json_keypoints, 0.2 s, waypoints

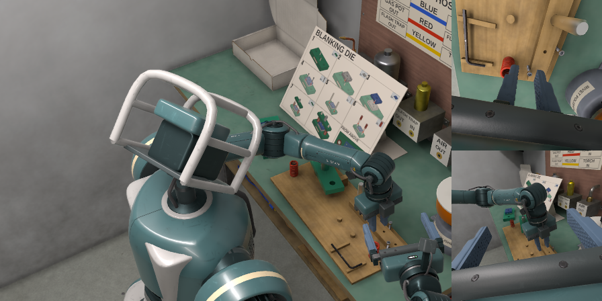R 415 -166 336, 32 95 -7, 94 -31 11, 110. L 513 7 105, 10 -1 -100, 99 4 10, 24. Base. Camera -130 -765 1275, 23 70 -67, 92 -39 -9
{"right": {"points": [376.3, -279.9, 344.2, 353.2, -146.2, 329.1, 476.0, -186.7, 342.8]}, "left": {"points": [501.3, 7.8, 224.7, 534.8, 7.6, 107.4, 491.1, 6.0, 103.2]}, "base": [0.0, 0.0, 0.000]}

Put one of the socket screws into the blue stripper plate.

{"right": {"points": [376.3, -279.8, 344.1, 353.0, -146.2, 329.0, 475.9, -186.5, 342.7]}, "left": {"points": [523.1, -12.5, 212.0, 549.5, -12.2, 92.9, 505.5, -14.4, 91.3]}}
